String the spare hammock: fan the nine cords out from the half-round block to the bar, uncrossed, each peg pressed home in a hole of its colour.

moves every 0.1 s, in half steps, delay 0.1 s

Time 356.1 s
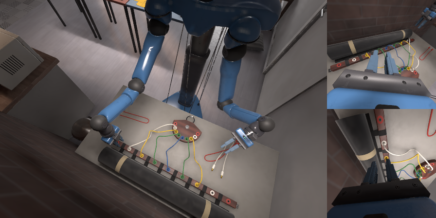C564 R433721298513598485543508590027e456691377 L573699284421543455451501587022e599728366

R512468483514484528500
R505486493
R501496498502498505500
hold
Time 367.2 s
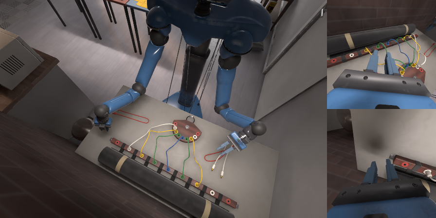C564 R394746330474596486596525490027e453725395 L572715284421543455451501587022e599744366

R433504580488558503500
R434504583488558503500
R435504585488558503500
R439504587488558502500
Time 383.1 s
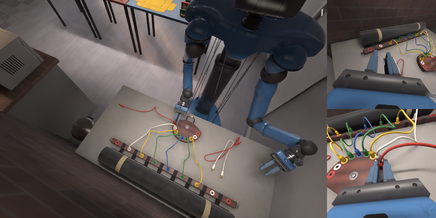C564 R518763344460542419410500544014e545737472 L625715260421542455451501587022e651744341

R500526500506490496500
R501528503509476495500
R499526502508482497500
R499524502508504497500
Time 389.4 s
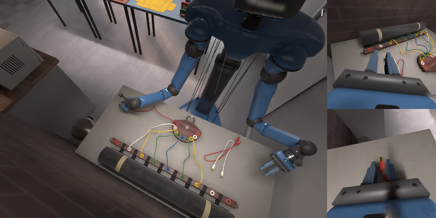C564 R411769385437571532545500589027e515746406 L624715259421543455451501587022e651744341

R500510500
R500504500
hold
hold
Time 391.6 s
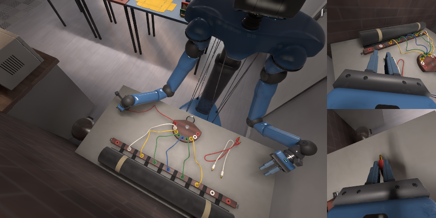C564 R412761375454586521557511581014e503740400 L624715259421543455451501587022e651744341

R504478404455524468500
R504480399455524468500
R505482398453526467500
R504482395453526467500
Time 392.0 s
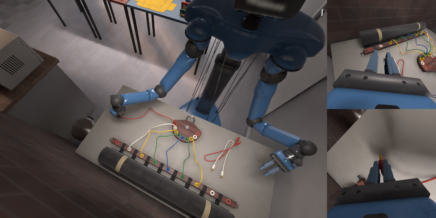C564 R413756354479598496575519564014e490729392 L624715259421543455451501587022e651744341

R501484396453524467500
R502488399455524468500
R501490402455526468500
R500496409453526467500
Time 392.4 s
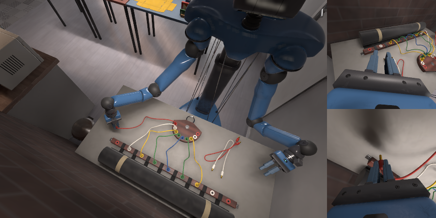C564 R414752331500594465589515542014e481719388 L624715259421543455451501587022e651744341

R500502419455526468500
R498512438462522473500
R499518458469518480500
R499524478482512490500
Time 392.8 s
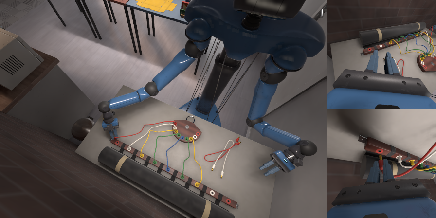C564 R414752313512576437597503522014e477714388 L624715259421543455451501587022e651744341

R499526491493504497500
R501516498
R500508500
hold
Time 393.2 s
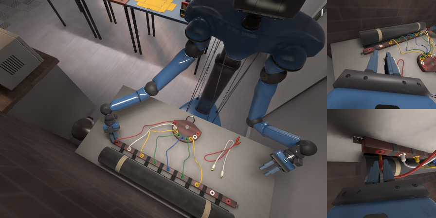C564 R414757310513570430598500517014e477714388 L624715259421543455451501587022e651744341

hold
hold
R500504500
R500508500
R500510500
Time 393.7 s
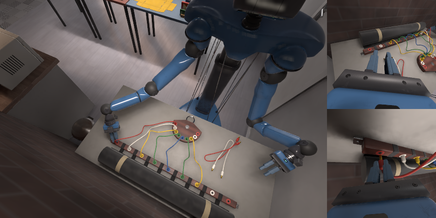C564 R414758310513570430598500517014e477714388 L624715259421543455451501587022e651744341

R500510500
R500510500
R499508502
R500506500
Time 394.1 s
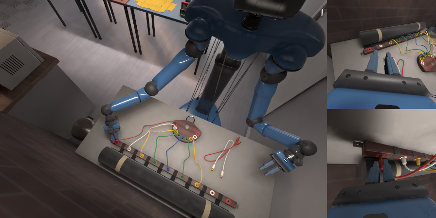C564 R414760310513570430598500517014e477714388 L624715259421543455451501587022e651744341

hold
hold
R500514500502496501500
R500524500502494501500
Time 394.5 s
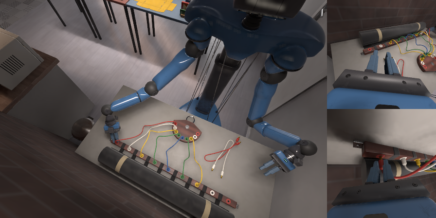C564 R414761310513570430598500518014e477714388 L624715259421543455451501587022e651744341

R499532502502508501500
R499532502504520500500
R500534500506504501500
R500530500506484501500
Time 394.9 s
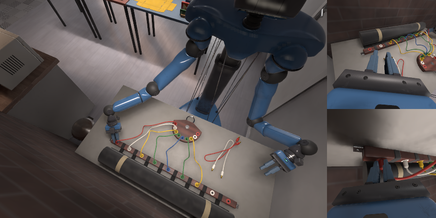C564 R414764310508570429599501512014e479716388 L625715260421542455451501587022e651744341

R500526500505492498500
R500524500505510498500
R500514500504508500500
R500504500502498501500
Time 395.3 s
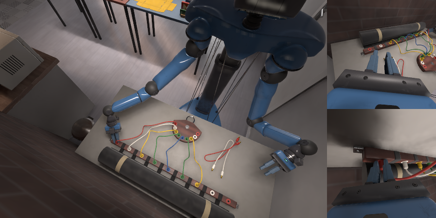C564 R414764310510570429599501515014e477714388 L625715260421542455451501587022e651744341

R501502498
R501502498501498498500
hold
hold
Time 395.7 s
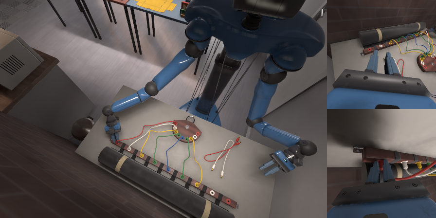C564 R414764310512570430599500517014e477715388 L624715259421543455451501587022e651744341

R500502500500500500510
R500502500500500500507
hold
hold
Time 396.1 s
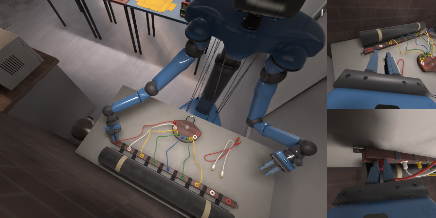C564 R414764310512570430599500517020e477714388 L624715259421543455451501587022e651744341

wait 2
R499498497
R501478492
R502458486
R504464486
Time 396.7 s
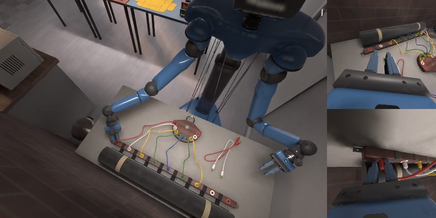C564 R414762309512570430599500517021e477714388 L624715259421543455451501587022e651744341

R502478490
R502490496
hold
hold
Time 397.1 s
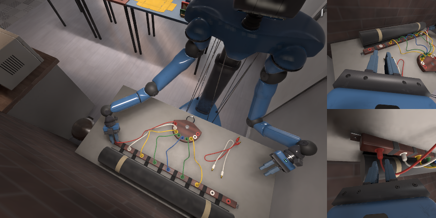C564 R414757307512570430599500517021e477714387 L624715259421543455451501587022e651744341

R500500500
hold
hold
hold
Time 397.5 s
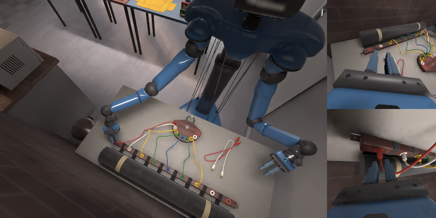C564 R414757307512570430599500517021e477714387 L624715259421543455451501587022e651744341

R500500500500500500479
hold
hold
hold
hold
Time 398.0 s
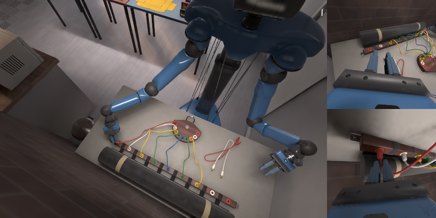C564 R414757307512570430599500517006e477714387 L624715259421543455451501587022e651744341

hold
hold
hold
hold
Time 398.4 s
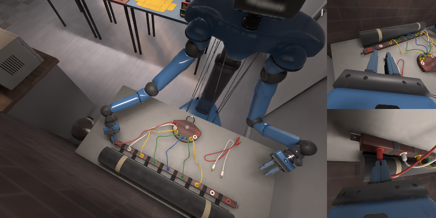C564 R414757307512570430599500517005e477714387 L624715259421543455451501587022e651744341

hold
R499508502
R499516502
R499524502
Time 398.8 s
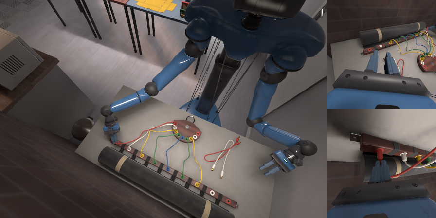C564 R414757307512570429599500517005e477713387 L624715259421543455451501587022e651744341

R499530502
R500536500
R500540500
hold
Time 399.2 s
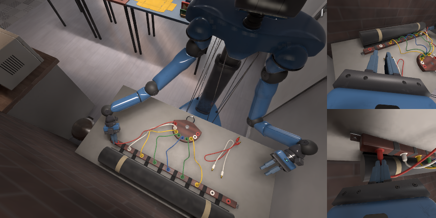C564 R414757307511568428599501517005e477713387 L625715260421542455451501587022e651744341

R500538500
R500524500
R502512501
R500508500
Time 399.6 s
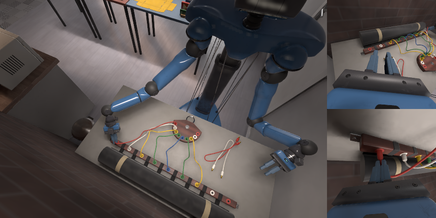C564 R414757307511569428599501517005e477713387 L625715260421542455451500587022e651744341

hold
hold
hold
hold
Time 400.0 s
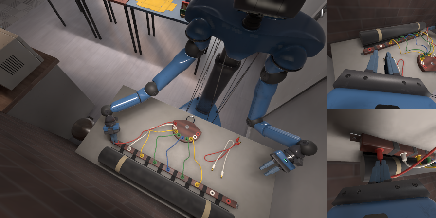C564 R414757307512570429599500517005e477713387 L624715260421542455451501587022e651744341

hold
hold
hold
hold
hold
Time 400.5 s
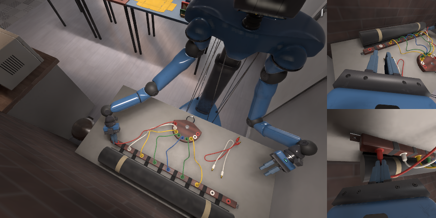C564 R414757307512570429599500517005e477713387 L624715259421542455451501587022e651744341

hold
hold
hold
R499508502502500501522 L498500499500500500505
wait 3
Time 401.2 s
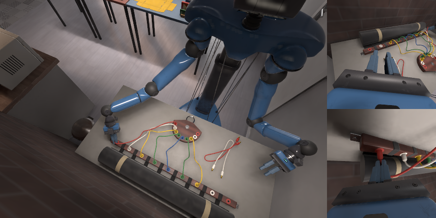C564 R414757307512570429599501517005e477714387 L624715259421542455451501587022e651744341

hold
hold
hold
R500490511 L497502501495502496500
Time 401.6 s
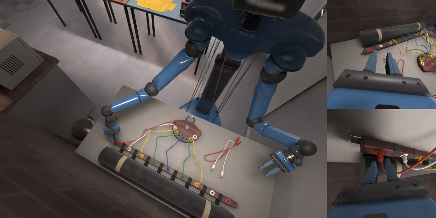C564 R414758307512570430599500517027e477714387 L624715259421543455451501587027e651744341

R494476528 L492508503490508487500
R491458551 L485514504483514478500
R488440569 L480520507476518470500
R495442567498510488500 L472526510472524464500
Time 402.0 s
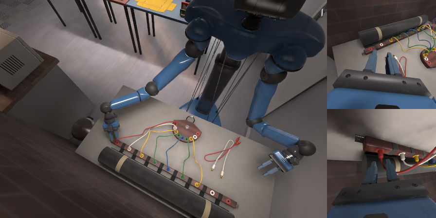C564 R413753313511570430599501517027e478716390 L622717260423547457457511589027e650744341

R505452548498526473500 L467530510471528461500
R516464529499536462500 L465534511469530461500
R521470518497540455500 L463538510471530461500
R525472513498542454500 L461538509471532461500
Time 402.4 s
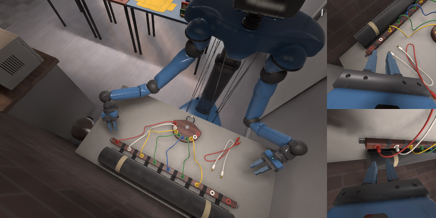C564 R414742324511568427599484500027e479721396 L615724262430558460483541590027e646745342

R527468514498540454500 L458536510471534461500
R529468513496540453500 L460538511473534462500
R534468512496540453500 L460538511475536463500
R535468511496538453500 L460538511475538463500
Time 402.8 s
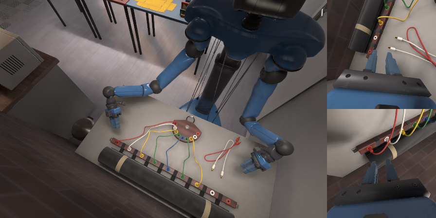C564 R420736327510562423582451471027e484727400 L606732264439570462520559578027e640746344

R535466511497536451500 L460538511475538463500
R536466511498534449500 L461536509476538464500
R538464512498534449500 L461536509476540464500
R539464510498534449500 L463536510476542464500
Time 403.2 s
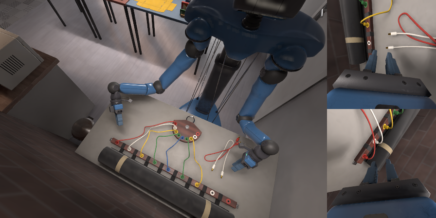C564 R427728330510557419548426453027e488731402 L598741266449579465557561555027e635747347

R539466510499534447500 L465534511479540463500
R539464510499532447500 L466534509481540463500
R539464510499530447500 L466534507480542465500
R539464510500530445500 L469532506480544465500
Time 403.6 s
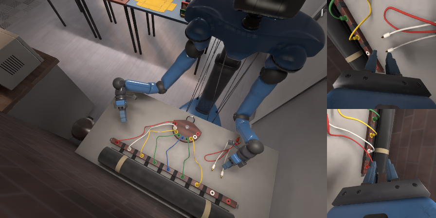C564 R436720332510553416502415447027e492735404 L589749268462586465585547523027e631747349

R538466512500530445500 L471532507483544464500
R539466510501530446500 L473532508485544465500
R539466510501528446500 L476530505485544465500
R539466510502526444500 L481526503485538470500
